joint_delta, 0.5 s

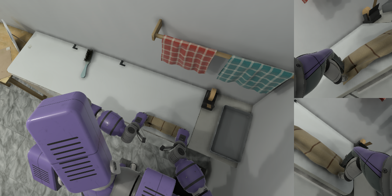R joints 15 56 -42 126 -8 -59 70, 367 -211 815, 15 -1 -99, 99 -1 15, 13, tips 15 31 124, 21 60 126, 4 59 125, -13 59 122. L joints 71 29 -107 118 -3 -88 105, 370 25 814, 15 0 -99, -99 1 -15, 13, tips 15 -31 124, 21 -59 126, 4 -59 125, -12 -57 122. Torso joints 484. Base. Camera 144 -190 1965, 30 21 -93, 39 -92 -8

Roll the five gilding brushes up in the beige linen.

R489490505486459522515487t500509500i500488499m500489500r500489500 L496497494489470500507487t500492501i500512499m500510500r500510499 B500500500
